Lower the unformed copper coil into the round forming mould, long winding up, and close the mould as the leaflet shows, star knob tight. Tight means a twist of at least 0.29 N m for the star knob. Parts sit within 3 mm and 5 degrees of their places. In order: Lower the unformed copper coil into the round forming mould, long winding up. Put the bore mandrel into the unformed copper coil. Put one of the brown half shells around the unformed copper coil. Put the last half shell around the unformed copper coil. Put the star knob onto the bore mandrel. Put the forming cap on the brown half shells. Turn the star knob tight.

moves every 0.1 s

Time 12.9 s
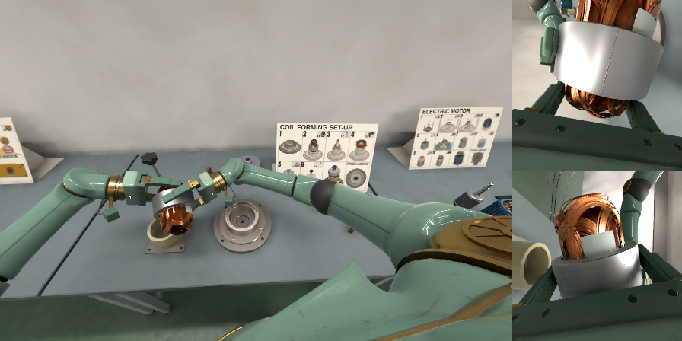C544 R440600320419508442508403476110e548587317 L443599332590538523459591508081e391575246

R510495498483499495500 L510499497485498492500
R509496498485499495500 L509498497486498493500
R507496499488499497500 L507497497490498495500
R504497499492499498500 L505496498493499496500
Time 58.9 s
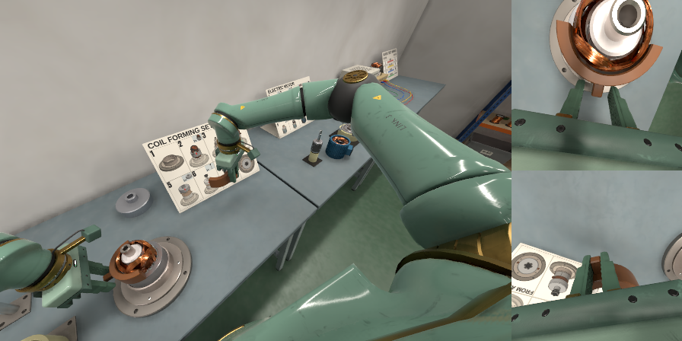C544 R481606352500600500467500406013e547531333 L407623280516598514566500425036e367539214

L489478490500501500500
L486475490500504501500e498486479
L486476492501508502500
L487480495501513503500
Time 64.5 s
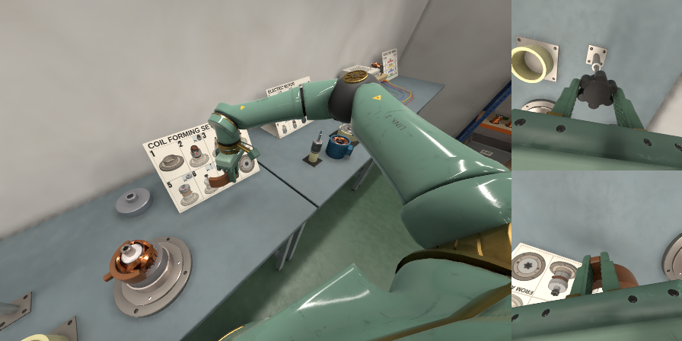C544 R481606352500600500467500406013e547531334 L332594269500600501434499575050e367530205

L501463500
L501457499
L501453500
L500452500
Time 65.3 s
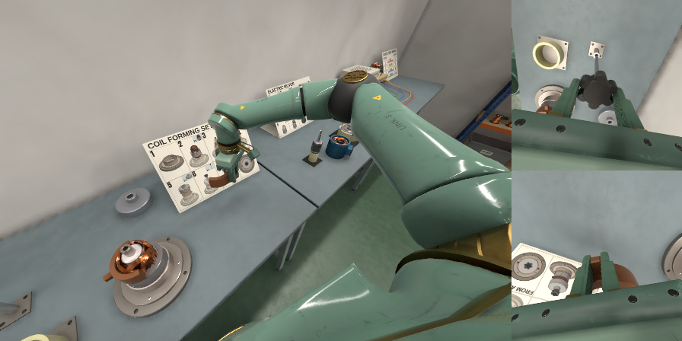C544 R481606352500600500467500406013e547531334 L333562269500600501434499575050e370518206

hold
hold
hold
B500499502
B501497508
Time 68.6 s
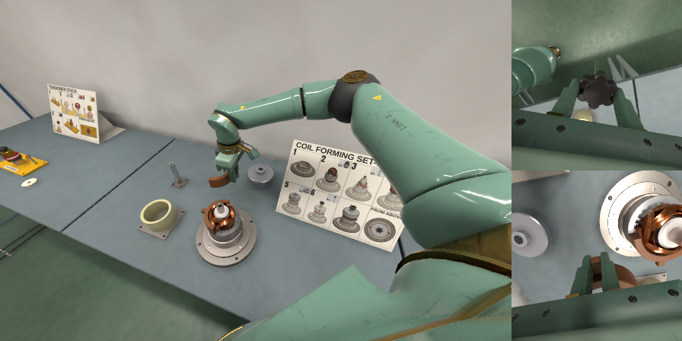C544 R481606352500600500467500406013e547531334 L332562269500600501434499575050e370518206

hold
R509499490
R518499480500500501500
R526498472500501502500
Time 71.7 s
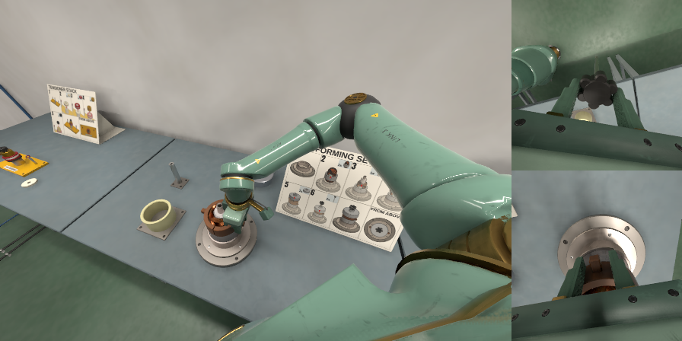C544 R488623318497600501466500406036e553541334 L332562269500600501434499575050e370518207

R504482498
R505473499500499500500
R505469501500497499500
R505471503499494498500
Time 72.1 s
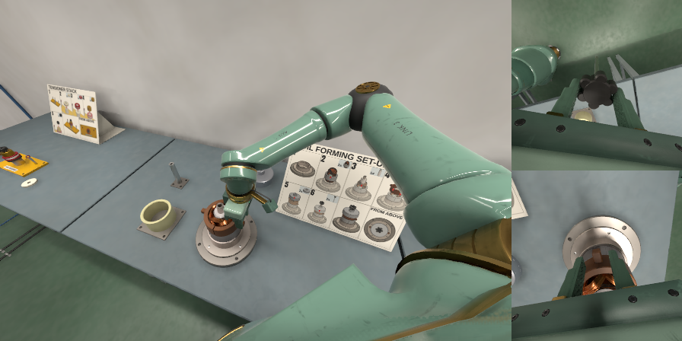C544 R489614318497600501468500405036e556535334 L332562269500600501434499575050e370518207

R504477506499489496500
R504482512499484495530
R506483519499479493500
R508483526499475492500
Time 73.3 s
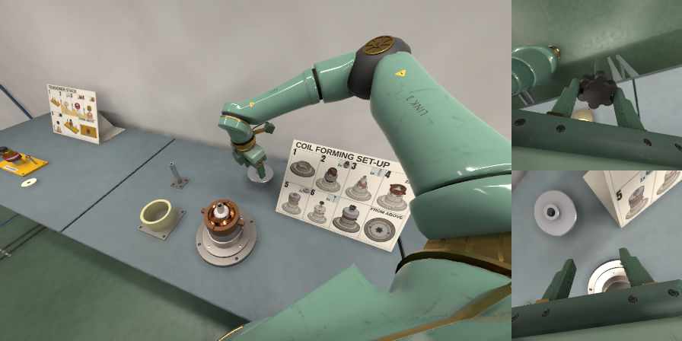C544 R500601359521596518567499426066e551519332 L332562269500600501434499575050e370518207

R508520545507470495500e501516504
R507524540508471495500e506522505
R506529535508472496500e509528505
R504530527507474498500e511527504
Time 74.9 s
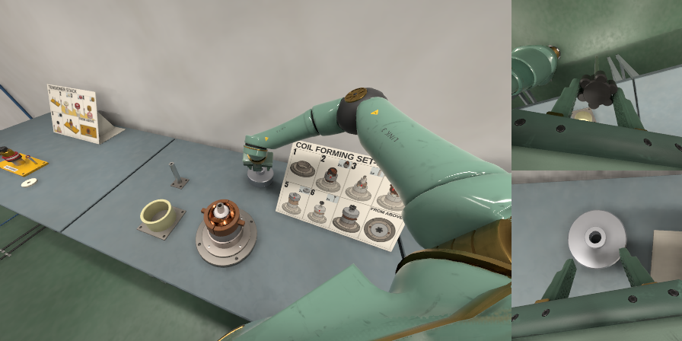C544 R504626388506588547599501486066e554539334 L332562269500600501434499575050e370518207

R503527524
R503524519500500501500
R502520513
R501516509
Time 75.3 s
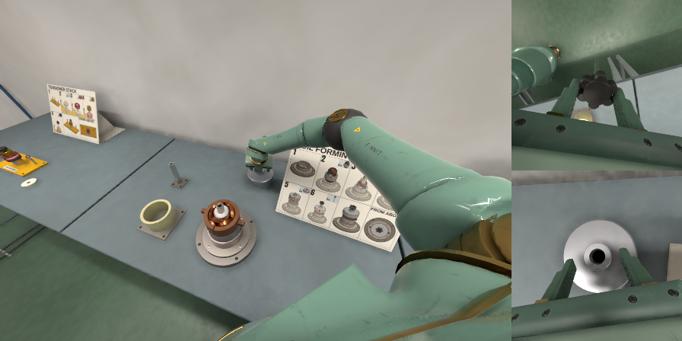C544 R505637397505588546599502486066e550549333 L332562269500600501434499575050e370518206

R500511505
R500505502
hold
hold
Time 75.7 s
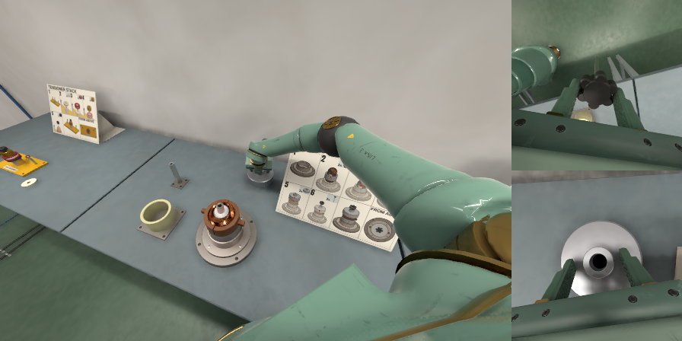C544 R505640399505588547599502486066e548553333 L332562269500600501434499575050e370518207

R501499500500500500464
hold
hold
hold
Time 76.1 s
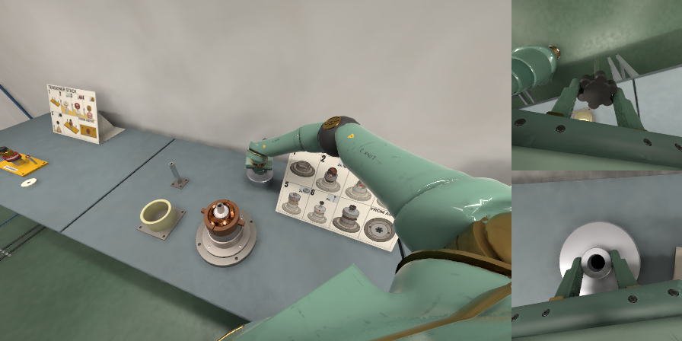C544 R505640399505588547599502486041e548552333 L332562269500600501434499575050e370518207

R499493500
R500482500
R499467499
R498454494
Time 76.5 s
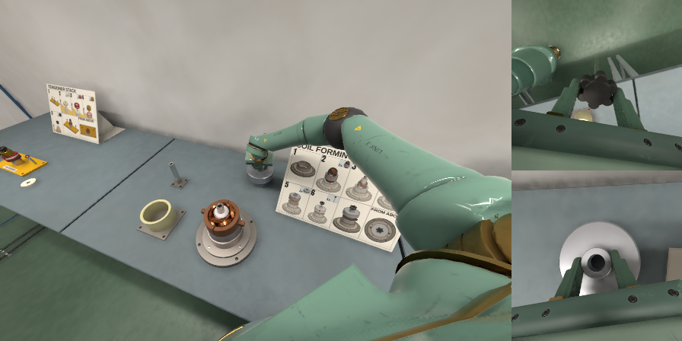C544 R505632398505589546599502487041e550548333 L332562269500600501434499575050e370518206

R493449487501498500500
R488450478501497500500
R484452471501496500500
R483453468500495500500
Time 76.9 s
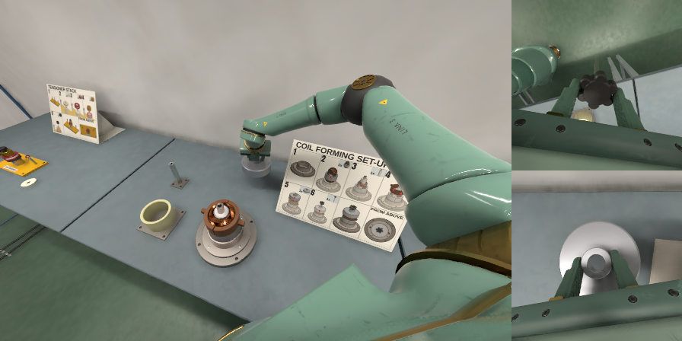C544 R500612388503588547600502492041e555533334 L332562269500600501434499575050e370518206

R482455466500495500500
R481457464501495501500
R479459462501495501500
R479461460500495500500
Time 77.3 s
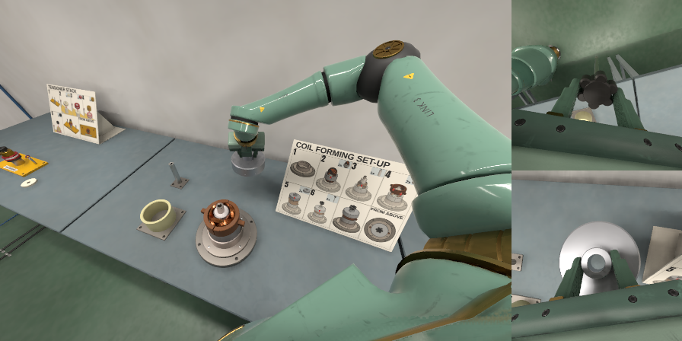C544 R491596373499588547600502499041e556520332 L332562269500600501434499575050e370518206

R478464458500494500500
R476467456501494500500
R476470455501494500500
R475474453500493500500
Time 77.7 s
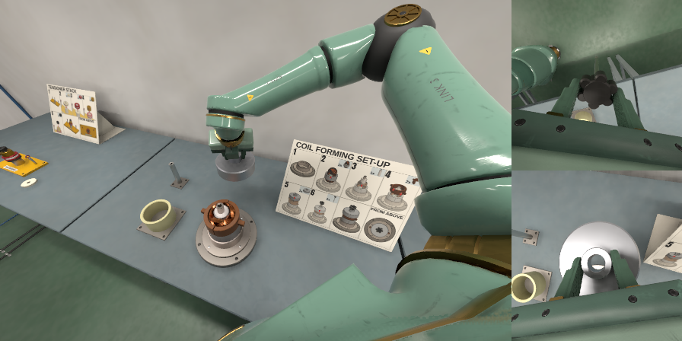C544 R482584354495588547600501508041e552510329 L332562269500600501434499575050e370518206

R474478451500493500500
R474482450500493500500
R473486449501493501500
R473491448501493501500
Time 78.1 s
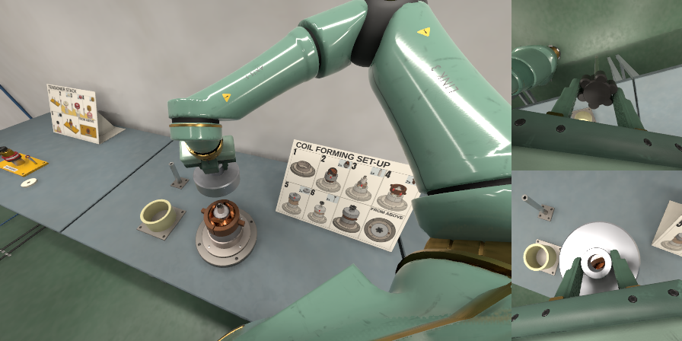C544 R471578334491588546598501518041e542504325 L332562269500600501434499575050e370518206

R473495447500492500500
R473499447500492500500
R473503448500493501500
R474506449500493501500
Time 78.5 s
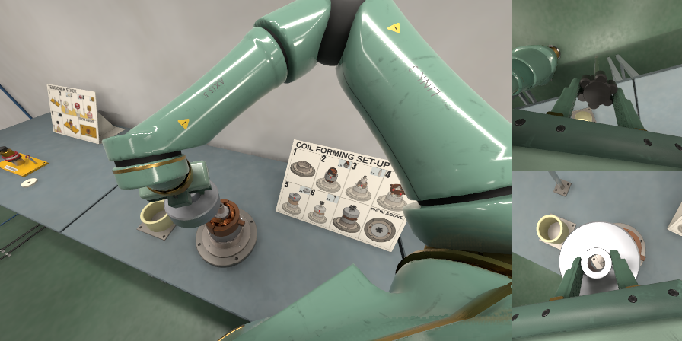C544 R459580312486588545596501528041e527502319 L333562269500600501434499575050e370518206

R475509450500493500500
R476511452500493500500
R480510460500494500500
R486506471500496501500
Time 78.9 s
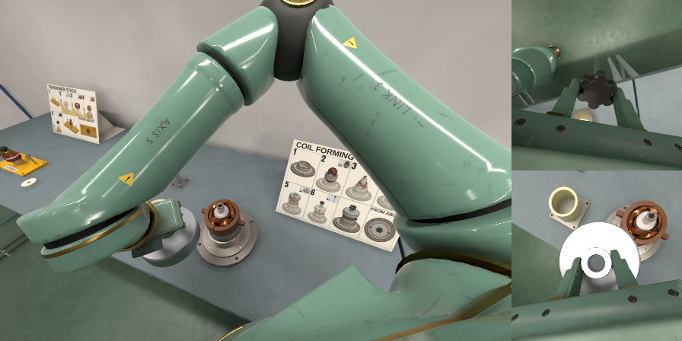C544 R450585294483588544593500536041e511505312 L333562269500600501434499575050e370518207

R493503483500497501500
hold
hold
R501497499
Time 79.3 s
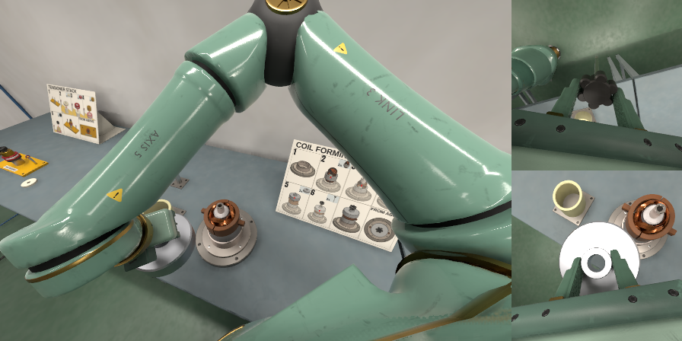C544 R448586292481588543592501538041e508506310 L332562269500600501434499575050e370518206

R500497499501500500500
hold
R501497499
hold
hold
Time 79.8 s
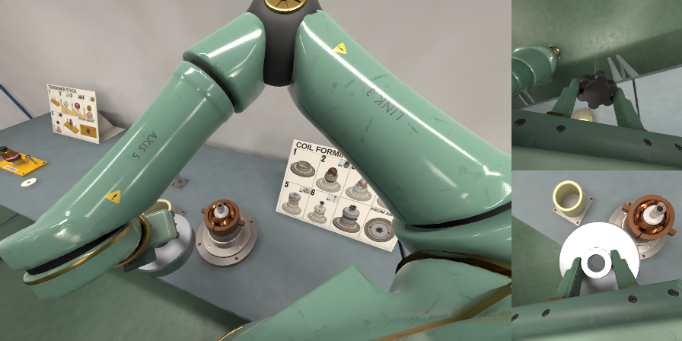C544 R448586292482588544592500538041e507506309 L333562269500600501434499575050e370518206

R502497499
hold
hold
hold
R508498507
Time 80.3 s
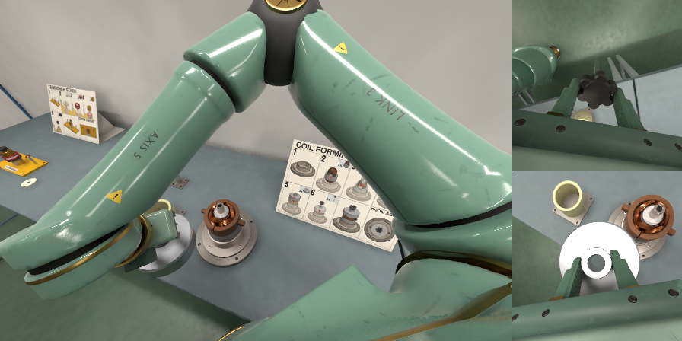C544 R449586292482588544592500538041e507506309 L333562269500600501434499575050e370518206

R516499517e517503515
R523500527e526502520
R528501533e532499520
R530501535e536498519
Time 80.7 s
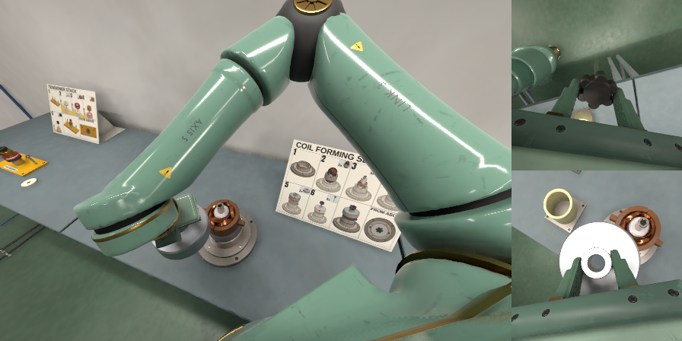C544 R457587302481588543592501539041e518506317 L332562269500600501434499575050e370518206

R530501535501501500500e537498517
R529501534
R528501533
R524503527
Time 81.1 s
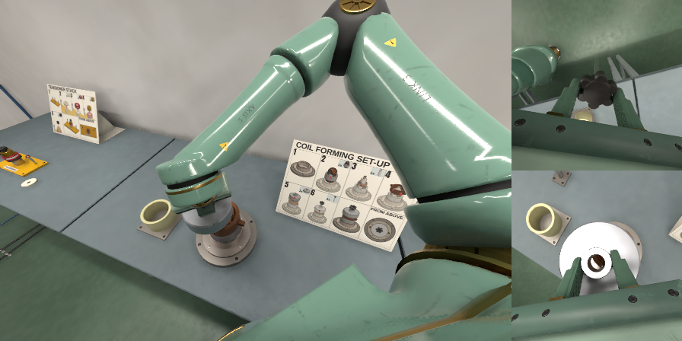C544 R469589317481588544592501538041e534506324 L332562269500600501434499575050e370518206

R517505519
R509512509
R504518502
R501519499
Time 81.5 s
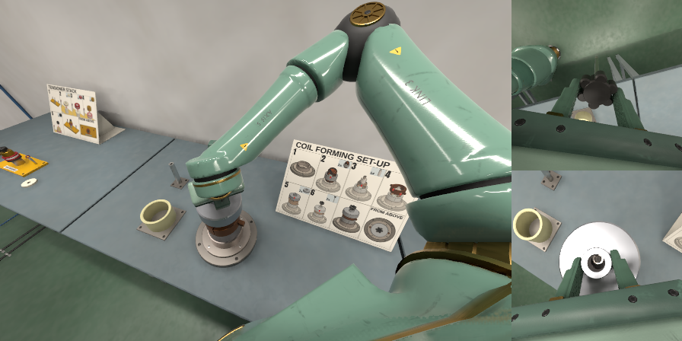C544 R474595323481588544593501538041e538510327 L332562269500600501434499575050e370518206

R500515498
R501513498
R501512498
R502514497
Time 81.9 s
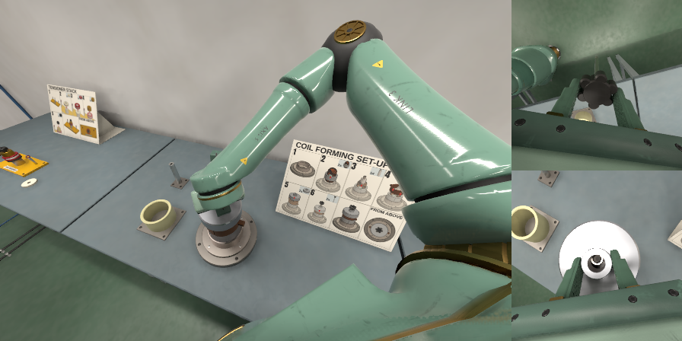C544 R473601323481587545593501538041e536514328 L332562269500600501434499575050e370518207

R501515499
R502511498
R503505497
R503502496
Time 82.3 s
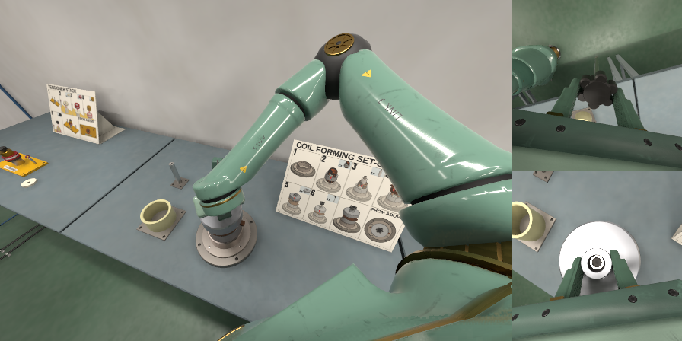C544 R473606323481588544593501537040e535517329 L333562269500600501434499575050e370518206

hold
hold
R502501497 L512497503500497500500
R502502499500499499530 L525495507500494500500
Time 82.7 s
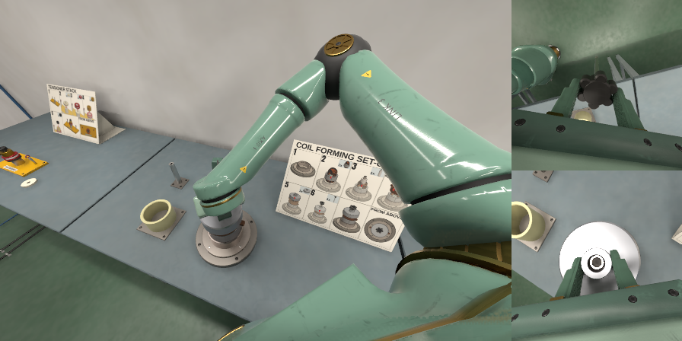C544 R473606323481588544593501537040e535517329 L334562269500600501433499574050e370518206

L537494512500492500500
R501501500 L546493516500490500500
L551493519500488500500
R501498499 L552493520500488499500
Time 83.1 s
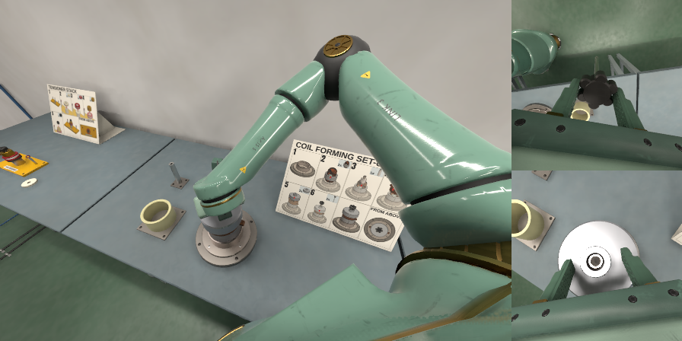C544 R473606324482588544592500538070e535518329 L352560276499600500423499563050e370517206

R502488497 L553493519500488499500
R502476496 L554493519501487499500
R504466496 L554493519501487499500
R508461497500501500500 L553493519500488499500
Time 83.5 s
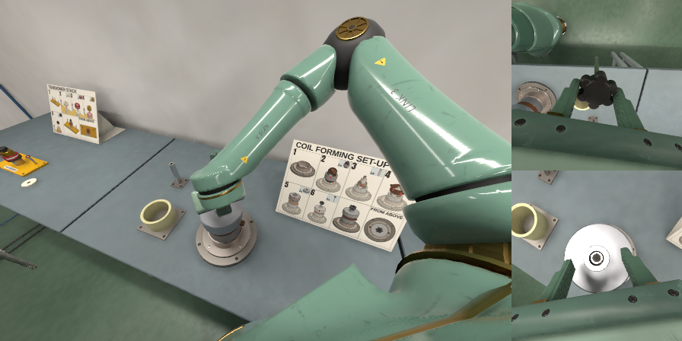C544 R474598322481588544592500538070e537511328 L374558284499600501412499548050e371515212

R516458506 L553493519500488500500
R525458515499501499500 L554493519500487499500
R534459522 L555493520500487499500
R540461526498502499500 L554493520500488499500
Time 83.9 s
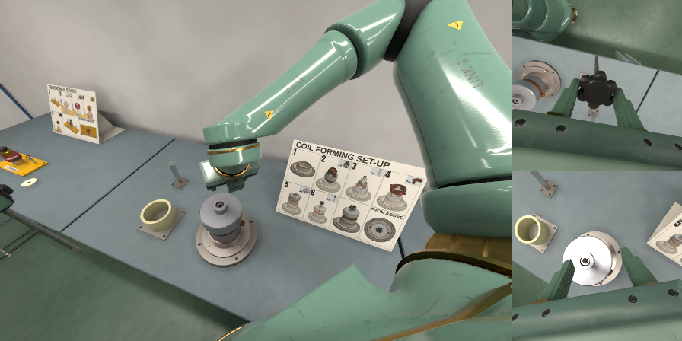C544 R484580327482588544593501537070e555501325 L396555292499600500405499531050e374512223

R545466529498503498500 L554493519500488500500
R548471531 L553493519500488499500
R550478533499502498500 L553493519500487499500
R552486534498503498500 L554493520501487499500
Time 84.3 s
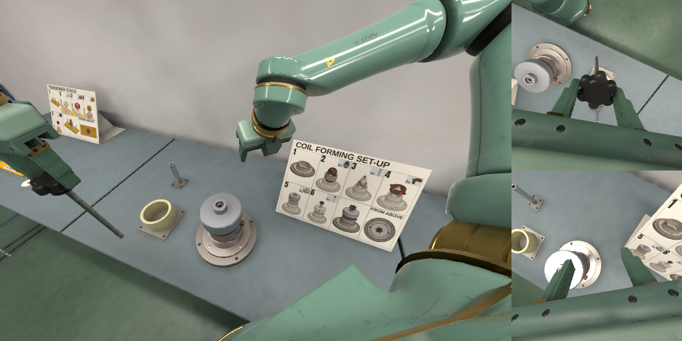C544 R503567340484589542594500535070e581500318 L419552299500600499401500513050e381510238

R550492532498503498500e549526488 L554493520501488500500
R544496528e541531491 L553493519500488500500
R534499522499502498500e528526494 L553494519500488499500
R523500514 L553493519500487499500
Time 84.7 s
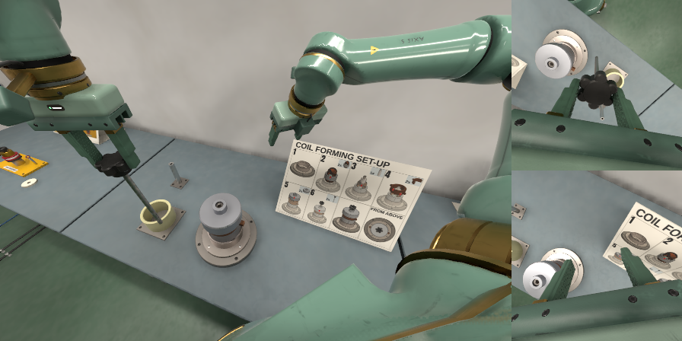C544 R521565351486591540594500533070e598511314 L441550307499600500400499495050e394507254

R511500507 L552493518500487499500
R504500502 L552493518501488499500
L550494518501489500500
L546494517501489500500
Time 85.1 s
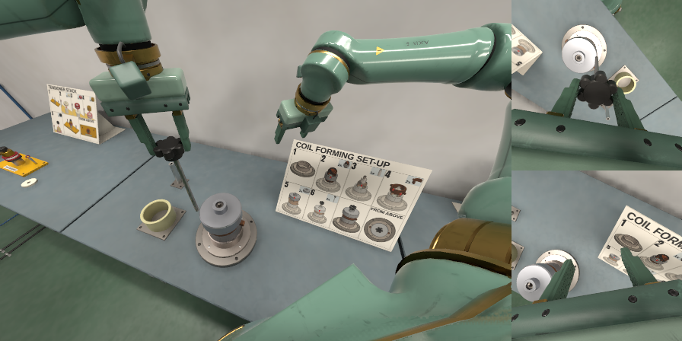C544 R524565353487591540595499532070e600512313 L463547315500600499403499477050e412505266

L536495513501491500500
L524497508500494499500
L511498504
hold
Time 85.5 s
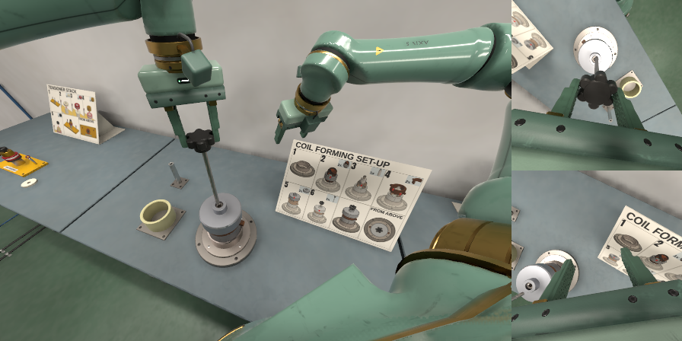C544 R524565353487591540595499532070e600512313 L474546319500600499405500468050e422505270

L500499500501500500500
hold
hold
hold
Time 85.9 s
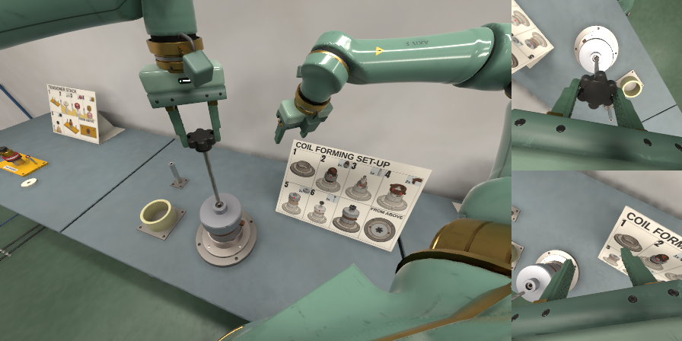C544 R524565353487591540595499532070e600512313 L474546319500600500405500468050e422505270

hold
R499499500 L499499499
R498499500 L499499499
L499499500
hold
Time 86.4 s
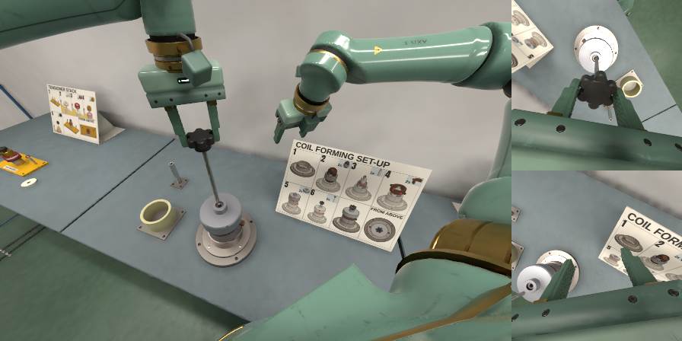C544 R523565353487591540595499532070e600512313 L474546319500600500405500468050e422505270

hold
hold
R500490499 L500503502
R500480500 L500507505500500501500
R500472500 L500510504
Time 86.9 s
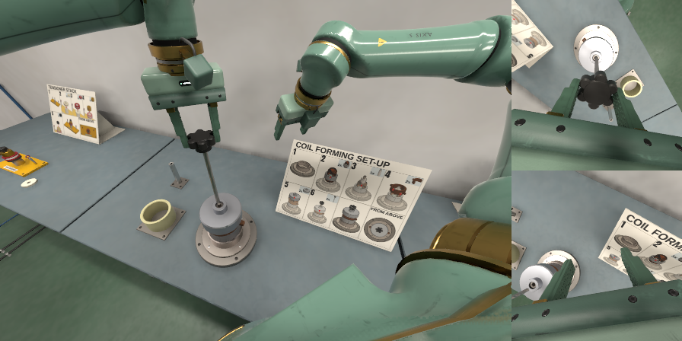C544 R523561353487591540595499532070e600511313 L474548321500600500405500468050e423506271

R500470500 L501511502
R500474499 L501512500
R500482499 L500513499500500500506
L500512499500499500500
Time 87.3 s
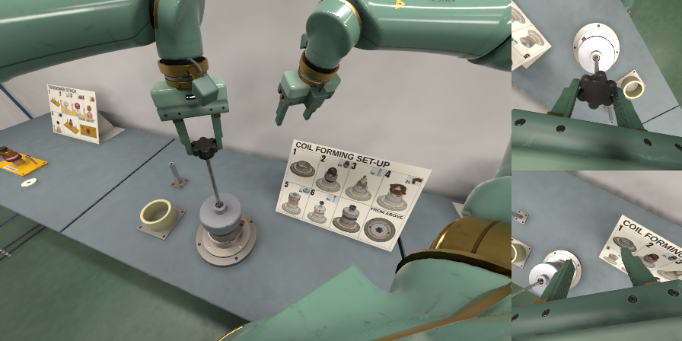C544 R524551353487591540595499532070e599507311 L474553321499600500405499468050e422509272

R500497500 L500510500500497500500
L500509500500493500500
L500508499500488500500
L500511499500483500500
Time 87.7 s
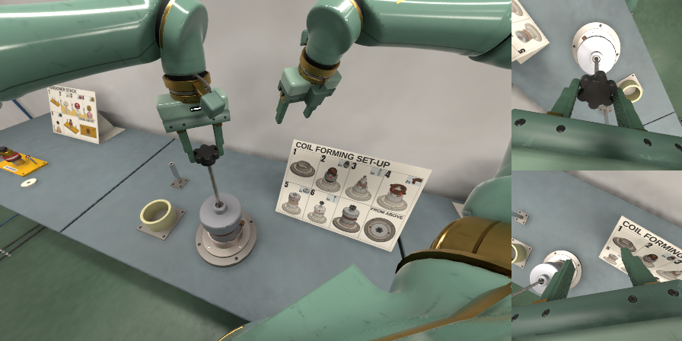C544 R523550353487591540595499532070e599507311 L474558321499600500409499458050e421512273

L500514499500478500500
L500518499500472500500
L500520499500468500500
L500522499500465500500
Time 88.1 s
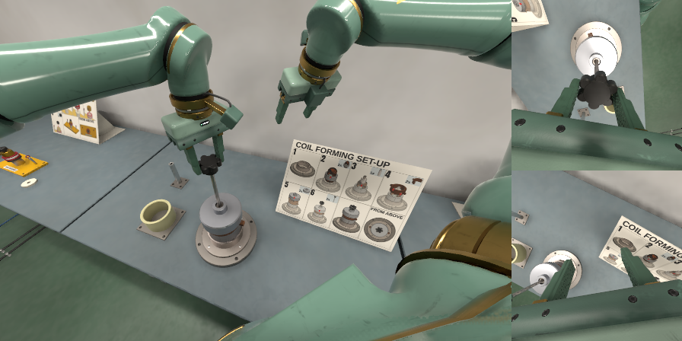C544 R523550353487591540595499532070e599507311 L474565321499600500432499426050e419518274

L500522499500464500500
L500521499499465500500
L500520499499465500500
L500522498499462500500
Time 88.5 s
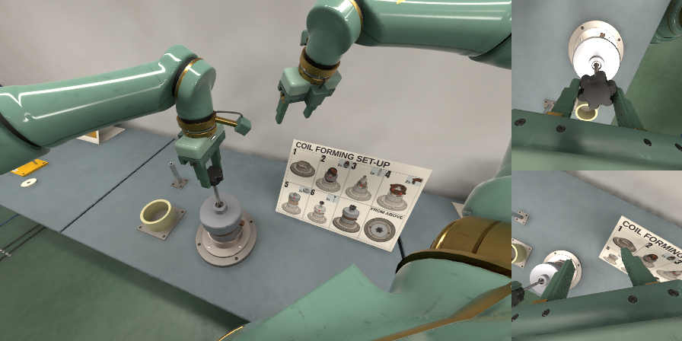C544 R523550353487591540595499532070e599507311 L474575322500600500479500402050e418526275

L500524498500459500500
L500524498499458500500
L500523499499458500500
L501521499499462500500
